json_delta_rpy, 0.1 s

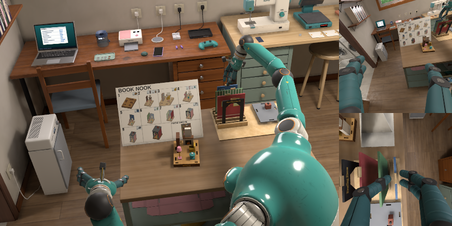R 503 -632 1068, 31 21 -93, 63 -78 3, 18, tips 0 -18 146, 12 17 147, -12 17 147. L 463 361 1271, 62 -66 -43, -78 -56 -26, 126, tips 0 75 145, 12 -74 147, -12 -74 147. Base. Camera -247 941 2152, 47 -65 -59, -83 -55 -7

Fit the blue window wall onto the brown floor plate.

{"right": {"position": {"x": 1.4, "y": 2.0, "z": -7.1}}}
